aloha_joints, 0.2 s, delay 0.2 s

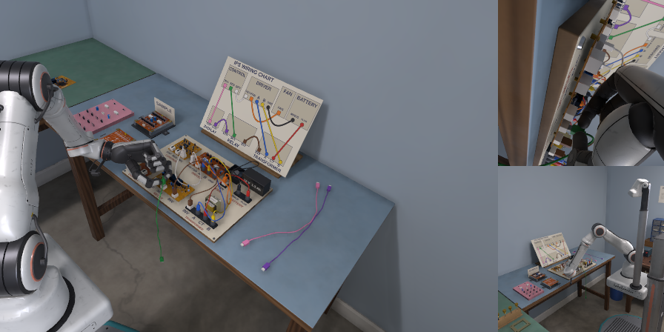R joints -47 46 105 -107 99 40, 549 138 872, 1 -96 -28, 100 1 0, 0, tips 24 52 154, 26 80 156, 9 64 89, -14 61 80, -31 59 72. Torso joints 502. Base. Camera 25 -543 1719, 62 42 -66, 63 -77 11
[-0.816, 0.809, 1.825, -1.869, 1.736, 0.701, 0.00, 0.024, 0.052, 0.154, 0.026, 0.080, 0.156, 0.009, 0.064, 0.089, -0.014, 0.061, 0.080, -0.031, 0.059, 0.072, 0.502, 0.000, 0.000, 0.000]

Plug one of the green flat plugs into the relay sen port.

[-0.825, 0.852, 1.827, -1.919, 1.780, 0.780, 0.00, 0.029, 0.078, 0.140, 0.032, 0.055, 0.139, 0.009, 0.064, 0.089, -0.014, 0.061, 0.079, -0.031, 0.059, 0.073, 0.502, 0.000, 0.000, 0.000]
